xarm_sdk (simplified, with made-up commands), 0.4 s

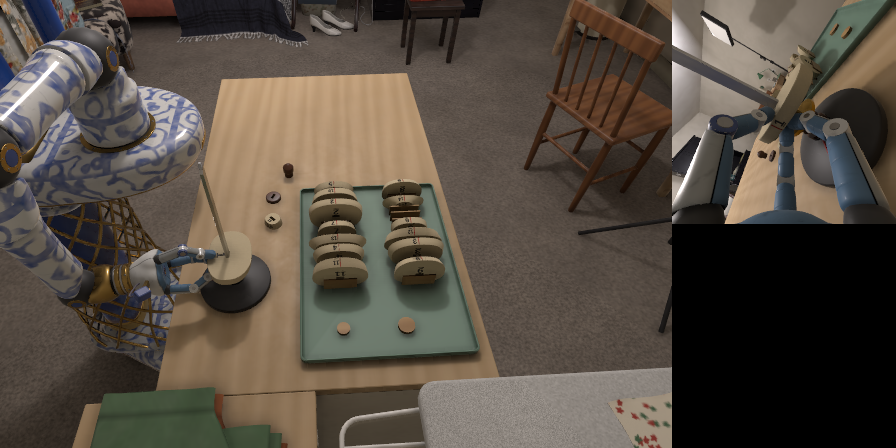R 267 -296 86, 99 16 2, 1 1 -100, 12, tips 0 -21 147, 8 8 143, -7 8 144. Base. Camera 475 -846 803, 5 66 -75, 100 -8 0
arm.set_servo_cartesian([266.6, -295.7, 86.0, -89.0, 0.7, -81.0])
arm.set_gripper_position(73)
arm.move_thumb(0.0, -20.7, 147.1)
arm.move_index(7.8, 7.7, 143.2)
arm.move_middle(-6.9, 8.0, 143.8)
base.move(0.0, 0.0, 0.0)

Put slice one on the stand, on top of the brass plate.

arm.set_servo_cartesian([267.2, -295.7, 86.2, -89.0, 0.7, -81.0])
arm.set_gripper_position(170)
arm.move_thumb(0.0, -28.4, 145.9)
arm.move_index(20.5, 12.9, 144.8)
arm.move_middle(-20.5, 13.2, 145.4)
base.move(0.2, 0.1, 0.0)
